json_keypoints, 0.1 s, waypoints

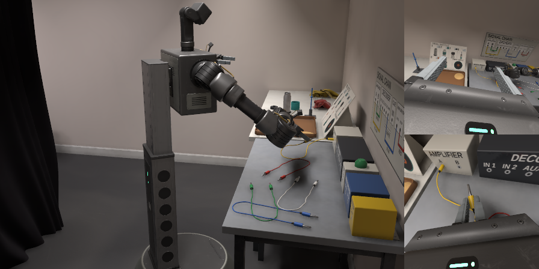R 619 -178 924, 78 -8 -61, -11 -99 -1, 13. L 421 354 1272, 81 -59 -7, -59 -81 -7, 110. Base. Camera -487 -1811 1551, 30 91 -30, 95 -32 -2
{"right": {"points": [524.4, -168.3, 997.7, 620.3, -161.8, 924.0, 616.9, -194.1, 923.8]}, "left": {"points": [323.7, 424.5, 1280.7, 382.3, 301.9, 1267.9, 458.9, 406.6, 1276.7]}, "base": [0.0, 0.0, 0.000]}

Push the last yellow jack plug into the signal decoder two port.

{"right": {"points": [534.6, -202.1, 973.0, 626.6, -226.9, 899.3, 619.5, -245.6, 899.4]}, "left": {"points": [324.2, 425.0, 1280.7, 382.9, 302.5, 1267.9, 459.5, 407.1, 1276.7]}}
